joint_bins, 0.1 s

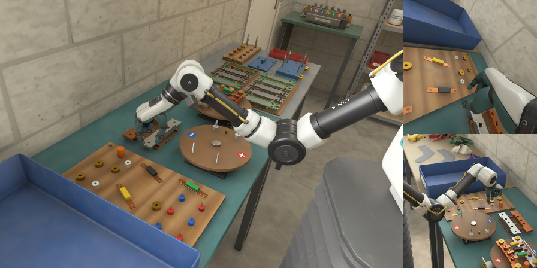R joints 32 10 89 24 -86 -20, 584 -246 81, -1 1 -100, 92 40 0, 15, tips 15 26 125, 16 68 126, 6 43 74, -10 40 66, -22 39 59. Torso joints 396. Base. Camera 401 437 598, 5 -83 -56, -98 -14 12

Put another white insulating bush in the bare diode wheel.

134 119 111 110 142 143 38 128 128 128 128 128 128 128 128 128 128 128 128 128 128 128 128 128 128 128
